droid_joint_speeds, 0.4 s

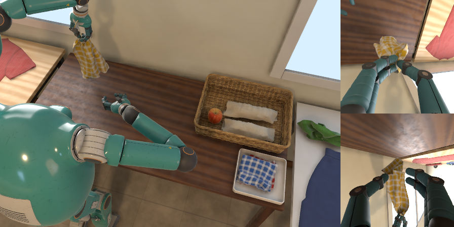R joints 26 74 -38 141 29 -26 -54, 391 -111 944, 57 71 -41, -78 63 0, 36, tips 0 -27 145, 12 26 147, -12 26 147. L joints 148 28 -123 63 -43 91 139, 511 48 1179, 8 26 -96, -7 96 26, 0, tips 0 7 146, 12 -7 146, -12 -5 147. Torso joints 468. Base. Camera -381 -610 2050, 56 15 -81, 28 -96 2

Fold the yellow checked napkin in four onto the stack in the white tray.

[0.00, 0.00, 0.00, 0.00, 0.00, 0.00, 0.00, 0.71, 0.000, 0.000, 0.000, 0.000, 0.000, 0.000, 0.000, 0.000, 0.000, -0.02, -0.08, -0.08, -0.14, 0.12, 0.09, 0.44, 1.00, 0.000, 0.000, 0.000, 0.000, 0.000, 0.000, 0.000, 0.000, 0.000, 0.000, 0.000, 0.000, 0.000]
